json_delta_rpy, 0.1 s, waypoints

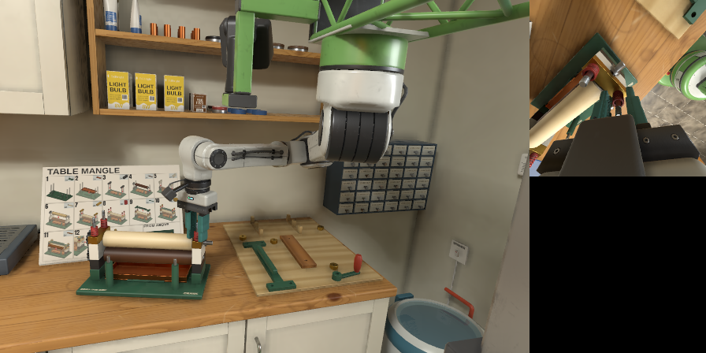R 627 256 1055, 1 -1 -100, -67 -74 0, 28. Base. Camera -210 300 1423, 94 -25 -23, -24 -97 6

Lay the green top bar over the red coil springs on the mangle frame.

{"arm": {"position": {"x": 0.2, "y": 0.0, "z": 19.7}, "rotation": {"roll": 0.5, "pitch": 0.3, "yaw": -0.1}}}
